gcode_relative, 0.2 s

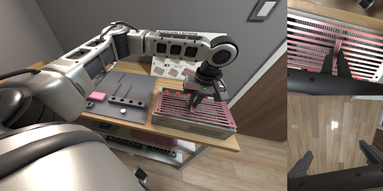R 398 -479 1091, 0 0 -100, 77 64 0, 110. L 432 52 922, 4 0 -100, -39 92 -2, 11. Base. Head 37 44. Camera 105 50 1222, 57 44 -69, 61 -79 0

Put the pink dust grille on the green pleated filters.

T2 G91 G1 X-0.1 Y-0.4 Z-3.0 A-0.1 B-0.7 C0.1 S0.0
